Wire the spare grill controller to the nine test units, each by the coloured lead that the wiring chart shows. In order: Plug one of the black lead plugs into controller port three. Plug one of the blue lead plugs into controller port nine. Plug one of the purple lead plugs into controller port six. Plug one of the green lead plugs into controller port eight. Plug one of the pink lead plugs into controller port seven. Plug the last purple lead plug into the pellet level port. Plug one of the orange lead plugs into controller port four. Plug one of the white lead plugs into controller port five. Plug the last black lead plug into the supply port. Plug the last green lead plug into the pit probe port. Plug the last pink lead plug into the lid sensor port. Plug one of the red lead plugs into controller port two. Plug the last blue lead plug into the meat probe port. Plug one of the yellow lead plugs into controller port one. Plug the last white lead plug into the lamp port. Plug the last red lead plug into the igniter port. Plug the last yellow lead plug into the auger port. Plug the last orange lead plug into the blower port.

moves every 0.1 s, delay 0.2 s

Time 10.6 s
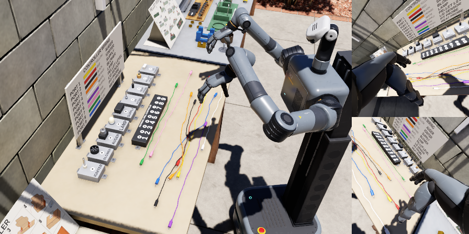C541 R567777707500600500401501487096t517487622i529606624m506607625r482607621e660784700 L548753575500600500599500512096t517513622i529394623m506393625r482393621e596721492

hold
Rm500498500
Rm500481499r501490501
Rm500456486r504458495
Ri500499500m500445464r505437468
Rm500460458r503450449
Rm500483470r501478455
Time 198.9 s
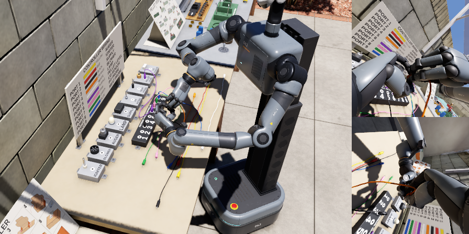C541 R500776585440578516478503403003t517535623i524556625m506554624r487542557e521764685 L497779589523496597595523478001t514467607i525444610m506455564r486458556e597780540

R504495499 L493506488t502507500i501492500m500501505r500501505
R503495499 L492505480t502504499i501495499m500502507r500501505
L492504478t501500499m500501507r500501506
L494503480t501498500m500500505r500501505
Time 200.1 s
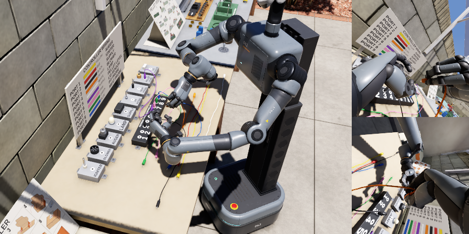C541 R501775584440578516477502403003t517535623i524555625m506554624r486543556e521764684 L493783579524496597595523478010t517472608i526435609m506456575r487460566e590775540

R487503513494506493500 L517504497485496500500
R485504515493507492500 L521504496483496500500
R484504515493508492500 L522504496482495500500
R483505515493508492500 L522505497482495500500
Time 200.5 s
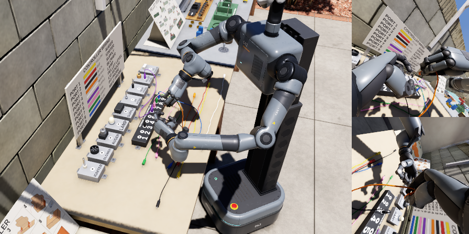C541 R497776589448584515470498405003t517535623i524555625m506554624r486543556e523765688 L498785577519514597596518478010t517472608i526435609m506456575r487460566e598775534

R483505516493508492500 L522505497482496500500
R484505516493508492500 L522504497482496500500
R484505516493508492500 L522504497482496500500
R483506516493508492500 L522505497482495500500
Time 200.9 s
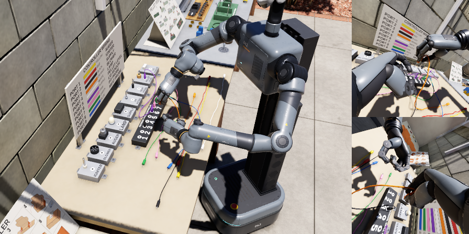C541 R490779595461592511458493409003t517535623i524555625m506554624r486543556e526768695 L507788576513540591597512481010t517472608i526435609m506456575r487460566e613772524

R483507516493507492500e508503514 L522506497482495499500
R484510515493507492500e508503514 L521505497482496500500
R483513516493508492500 L521505498482496500500
R483515516493508492500 L522507498482496500500
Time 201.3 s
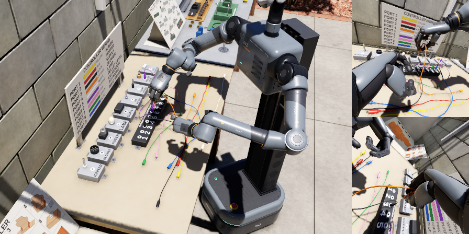C541 R483782602474597504447490416003t517535623i524555625m506554624r486543556e529770701 L517791574507563577599507486010t517472608i526435609m506456575r487460566e625763515

R484515516492508492500 L521509498482496500500
R484516515493508492500 L520514499482495499500
R485517514494507493500 L519519499482495500500
R489521511495505495500 L518522498481496500500
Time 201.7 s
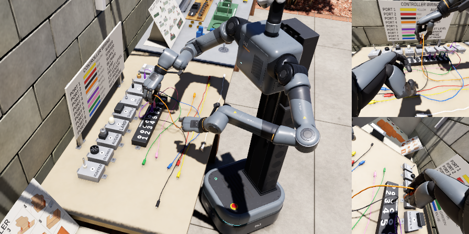C541 R476788608487599496436488424003t517535623i524555625m506554624r486543556e534773706 L526795572502582557600503491010t517472608i526435609m506456575r487460566e633754511

R492525508496504497500 L518524498481496500500
R496528504498502498500 L518524499482495500500
R499530501 L517525499482495500500
R500530500 L514527499483496500500
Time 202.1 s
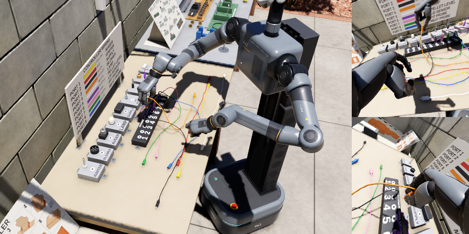C541 R472798612494599490430488430003t517535623i524555625m506554624r486543556e538776708 L534806571500594533600501498010t517472608i526435609m506456575r487460566e639756512

R501529500 L511529500485497500500
R500525500 L506532500488497500500
R500520500 L502532501490498500500
R500514500 L501525501493499500500
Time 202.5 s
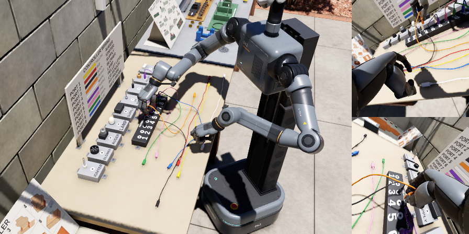C541 R472810612494599490430489430003t517535623i524555625m506554624r486543556e542779708 L539816570499599513600501503010t517472608i526435609m506456575r487460566e642765518

R500508500 L500516501496499500500e498507505
R500503499 L500508500498499500500
R500501499
R500500500
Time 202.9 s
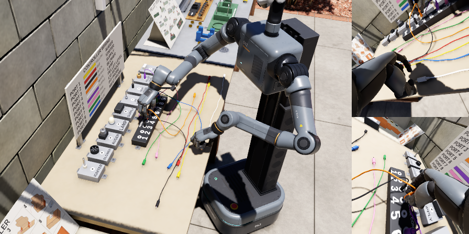C541 R472816612494599490430489429003t517535623i524555625m506554624r486543556e544781707 L540828570499600501600501506010t517472608i526435609m506456575r487460566e641771522

hold
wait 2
R500501500 L501504502
R501503500 L502509504500501501500
R501503500 L503513506
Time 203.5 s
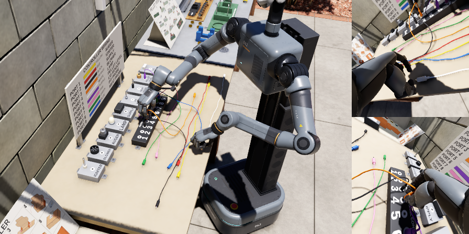C541 R472817612494599490430489429003t517535623i524555625m506554624r486543556e544781707 L540828570499600501600501506010t517472608i526435609m506456575r487460566e641771522

R500503500 L504515506500501500500
R500503500 L503514504
R500503500 L501511502
R500503500 L500507501
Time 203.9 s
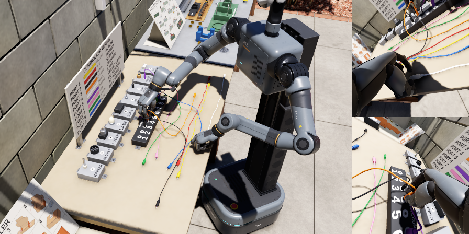C541 R472818612494599490430489429003t517535623i524555625m506554624r486543556e544781707 L541834573499600501600501505010t517472608i526435609m506456575r487460566e642774524

R500504500 L500505500
R501504501 L500503500
R501504501
hold
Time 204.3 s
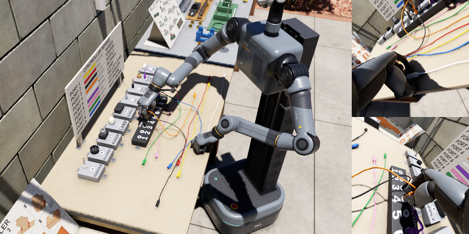C541 R472819612494599490430488429003t517535623i524555624m506554624r486543556e545781707 L541836573498600501600502505010t517472607i526435609m506456575r487460566e642775526

hold
hold
R500506500t502518493i499490496m500492496 Lt500500501
R500509501t503519493i499489496m500491496
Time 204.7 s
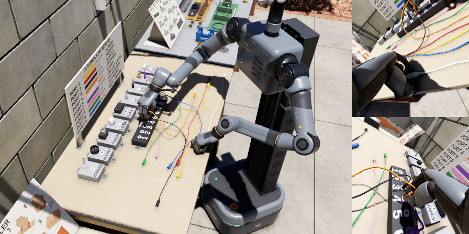C541 R472819612494599490430488429003t517535623i524555624m506554624r486543556e545781707 L541836573498600501600502505010t517472607i526435609m506456575r487460566e642775526

R500511502
R500513502t502518493
R500515502
R501516502
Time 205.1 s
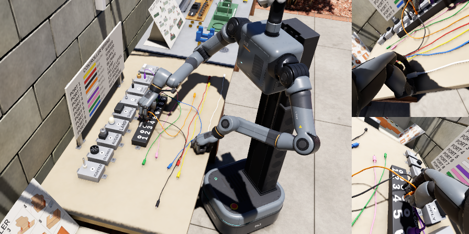C541 R472820612493599489430487429002t517536622i524555625m506554624r486543556e545782707 L541836573498600501600502505009t517471607i526435609m506456575r487460566e642775526

R501516502
Lt501502501
hold
hold
Lt500497501i500505500
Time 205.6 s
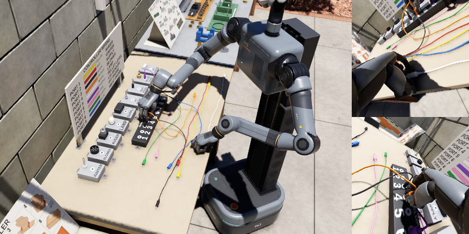C541 R472822612493599489430487429002t517537622i524556625m506554624r486543556e546782707 L542836573498600501600502505009t518471607i526435609m506456575r487460566e642775526

Lt500496500
Li500505500
Li500505500
Li500505500
Lt500503500i500501500
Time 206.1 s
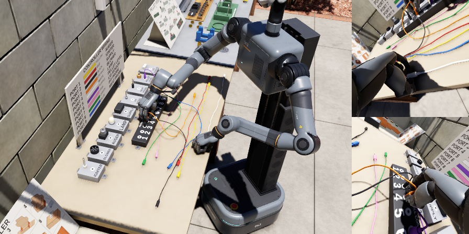C541 R472822612493599489430487429002t517537622i524556625m506554624r486543556e546782707 L542836573498600501600502505003t518468607i525440609m506456575r487460566e642775526

Lt500500499i500501499m500500499
Lt500498499i500502498m500500497r500500497
hold
Lt500496499i500503499m500500497r500500497
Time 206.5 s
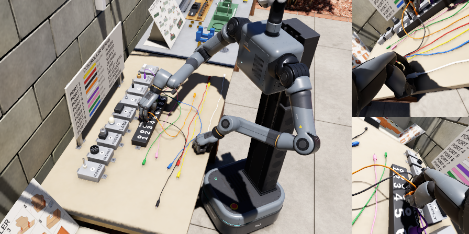C541 R472822612493599489430487429002t517537622i524556625m506554624r486543556e546782707 L542836573498600501600502505003t518469607i525443609m506456574r487460566e642775526

Lm500500497r500500497
Lm500500497r500500497
Li500503499m500500497r500500497
Lm500500497
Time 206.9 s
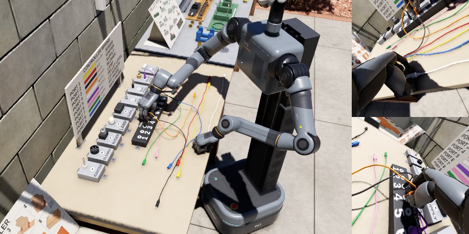C541 R472822612493599489430487429002t517537622i524556625m506554624r486543556e546782707 L542836573498600501600502505001t517468607i525443608m506456570r487460562e643775526

Lm500500497r500499498
L498502499t501496499
hold
R500509501501500499500t501509497i500494498m500495498 L499500499t501494498i499506497r500499500
R500503501500500499500t500499500i500499500m500499500 L499496500t501490496i499509495r500499499
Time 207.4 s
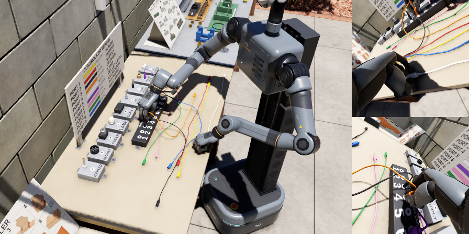C541 R472822612493599489430487429002t517537622i524556625m506554624r486543556e546782707 L542836573498600501600502505001t517468607i525444608m506456566r487459559e642775526

R500500500i500501500m500501500 L498490500502501500500t502490496i499510495m500499499
R500501500500500500500t500499500i500501500m500502500 L498482499504501500500t502489496m500499498r500499498
R501499500t500499500i500502500m500503500 L498476499507502500500
R501496500t500498500i500502500m500503500 L497472500511503500500
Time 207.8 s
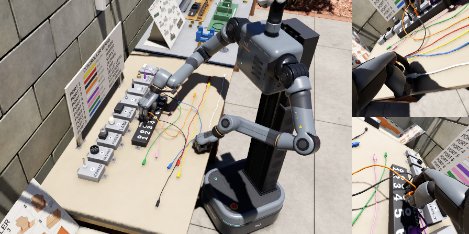C541 R472821612493599489430487429005t517535622i524557625m506555624r486543556e546782707 L541834573498600502600502504000t516467607i525445608m506456565r487458558e643774525

R500490500t500491501i501511499m500512500r500499504 L493472500514503500500t503490496
R500482500i501512498m500513499r500498506 L489474502516504500500
R500474500t499495501i501507499m500509500r500498508 L486476503517504500500
R499466500i500501500m500502500 L485477503517504500500
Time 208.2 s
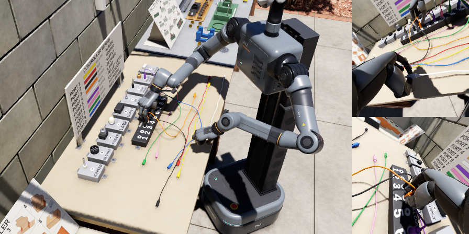C541 R473820612493599489430487429013t517531623i525561625m506560624r487542557e546782708 L540823573499598517600501501000t516466607i525445608m506455564r486457557e643767519

R500462499m500498501r500500504 L485477503518504500500
R503461498501499501500 L485477503518504500500
R506460495503497503500 L485477503517504500500
R510462490505495505500r500500501 L485477504517505500500
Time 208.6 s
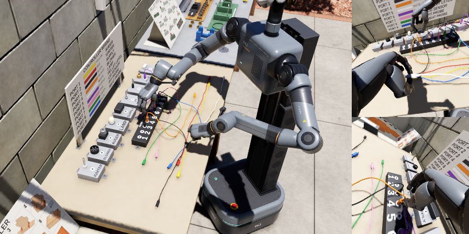C541 R473806612493599489430487430026t517526624i525568624m506568624r487540565e542779709 L534813575500591542600502495000t516466607i525445608m506455564r486457557e638759514

R513463487506494507500 L485478504518505500500
R515465485507493507500 L484479504518504499500
R515465485507492508500 L484481504517504499500
R516465484507492508500 L483484506517504500500
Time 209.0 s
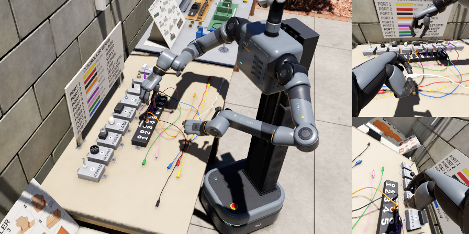C541 R476789609486599494436486425025t517526624i525568624m506567625r487540567e536774707 L527802578504577564599505488000t516466607i525445608m506455564r486457557e632751510

R517469484507492508500 L482486507518504500500
R517474484507492508500 L481488507518504500500
R516479484507492509500 L480489506517504500500
R517485484507492509500 L481490506517504500500
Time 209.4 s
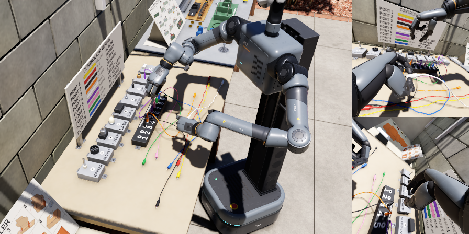C541 R483774602474596502447487416025t517526624i525568624m506567625r487540567e528768701 L519794581508558581598509484000t516466607i525445608m506455564r486457557e625757513

R517488483508492509500 L481490507517504500500
R517490483508492508500 L481490507517504500500
R518490483508491509500 L480490507517504500500t504490495e474516520
R518490484507491509500 L480490507517504500500e473513520
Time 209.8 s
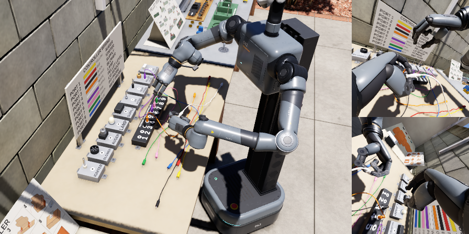C541 R489766596460591509459491409025t517526624i525568624m506567625r487540567e523763695 L511789584513536593597514481000t516466607i525445608m506455564r486457557e616768520

R517489485507492509500 L481490507517504500500
R516490485507492508500 L481490507516504500500
R514492487506493507500 L485492507513503500500
R510495491504496505500 L490494505509502500500
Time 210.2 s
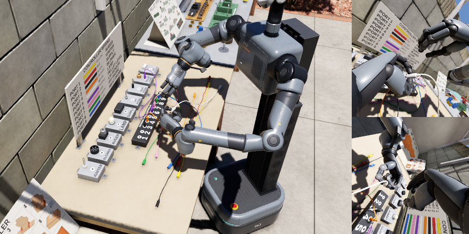C541 R496762589446583513471496404025t517526624i525568624m506567625r487540567e518759687 L502783587519511597596520479000t517466607i525444608m506455564r486457557e604775529

R506497495502498502500 L495497503506501499500
L498498501
L500499500500500500500
R500500500500500500500
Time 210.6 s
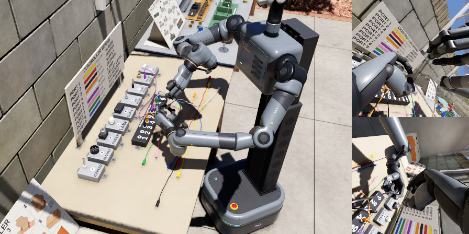C541 R501759585439578514478501402025t517526624i525568624m506567625r487540567e517756681 L498780589523496597595523478000t517466607i525444608m506455564r486457557e597777536

hold
hold
hold
hold
